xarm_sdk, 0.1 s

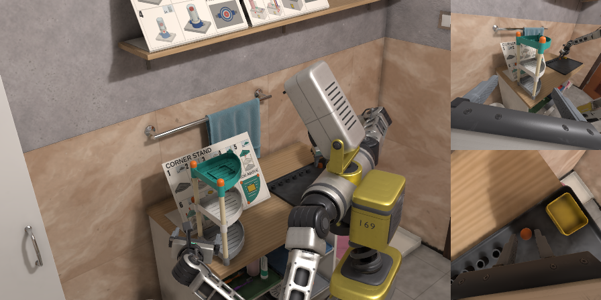R 379 -663 30, 26 -24 -94, -68 -73 0, 35. L 356 320 293, 48 -84 -24, -88 -45 -17, 110. Base. Camera -363 1192 1171, 50 -73 -47, -84 -54 -6
right.set_servo_cartesian([378.8, -663.4, 30.2, -179.9, -20.4, -42.9])
right.set_gripper_position(273)
left.set_servo_cartesian([356.5, 319.7, 293.5, -144.6, -72.6, -97.0])
left.set_gripper_position(850)
base.move(0.0, 0.0, 0.0)

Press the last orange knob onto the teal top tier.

right.set_servo_cartesian([380.9, -665.7, 21.2, -180.2, -20.8, -43.4])
left.set_servo_cartesian([356.4, 319.7, 293.5, -144.6, -72.6, -97.0])
